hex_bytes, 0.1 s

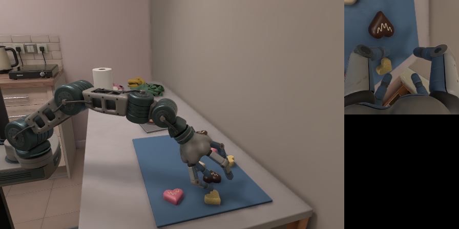R 148 428 604, 64 77 -4, 50 -45 -74, 80, tips 0 -50 158, 49 0 157, 0 49 157, -49 0 157. Base. Camera 517, 0 35 94, 100 -1 0

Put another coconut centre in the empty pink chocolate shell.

7FB8018038008008007FD800800800800800800800800800800800800800800800
